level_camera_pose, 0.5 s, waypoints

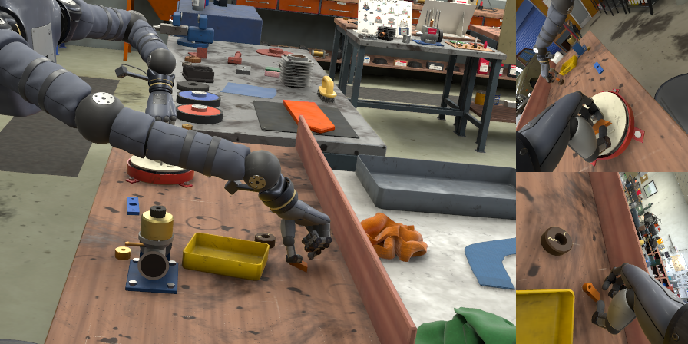R 164 620 1451, 24 94 -24, 70 0 71, 11, tips 17 28 106, 18 66 108, 6 44 75, -10 40 66, -21 39 60. L -204 571 1977, 4 100 0, -11 0 99, 3, tips 18 -33 106, 18 -59 108, 6 -45 63, -10 -43 56, -22 -42 51. Camera 635, 3 29 96, 99 -11 0
R541655613524594476570500571011t500500500i500500500m500500500r500500500l500500500 L449643744504600500489500599003t500500500i500500500m500500500r500500500l500500500

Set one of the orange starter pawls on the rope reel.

R541658613524594476570500571012r500500501 L449648744506600501490500599000t500493496i501508496l501501501
